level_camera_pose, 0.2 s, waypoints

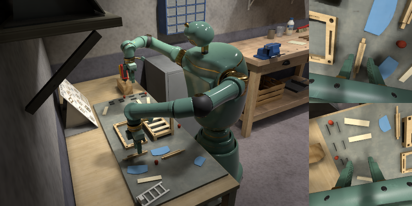R -184 565 1348, 0 100 0, 41 0 -91, 36. L -125 705 833, 0 100 0, 41 0 -91, 32. Base. Camera 763, -3 48 87, 100 7 0
R454641587500600500541500409036 L469676458500600500541500409032 B500500500

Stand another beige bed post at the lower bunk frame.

L469679459500600500541500409032
